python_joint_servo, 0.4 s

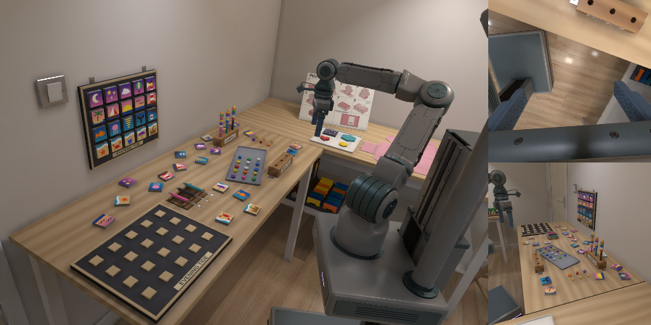R joints -44 -52 -77 107 -51 90 -24, 182 -403 1066, 0 0 -100, 0 -100 0, 110. Torso joints 479. Base. Camera 408 804 1536, 3 -88 -48, -99 -8 9
arm.servo_j([-0.775, -0.915, -1.341, 1.871, -0.882, 1.562, -0.420])
arm.gripper.move(0.110)
torso.move(0.479)
base.move(0.000, 0.000, 0.000)

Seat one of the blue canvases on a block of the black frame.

arm.servo_j([-0.806, -0.924, -1.385, 1.842, -0.902, 1.552, -0.421])
arm.gripper.move(0.066)
